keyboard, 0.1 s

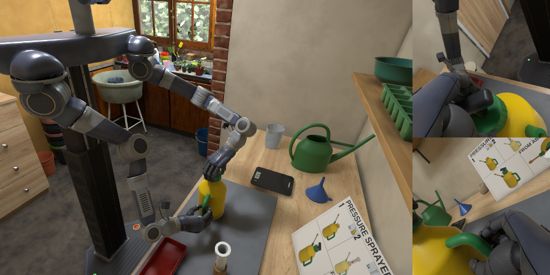R 29 730 648, 41 21 89, 91 0 -42, 18, tips 15 30 125, 21 64 125, 4 64 125, -12 64 122, -27 66 109. L 70 618 735, 0 100 1, 88 0 47, 55, tips 14 -15 124, 22 -86 125, 4 -84 125, -13 -77 122, -28 -79 110. Base. Camera 855, 3 51 86, 100 -5 0

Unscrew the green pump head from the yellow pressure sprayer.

R> x1 L> d1 w1 q13 x14 thumb 0 6 2 index 0 -3 1 middle 0 -2 1
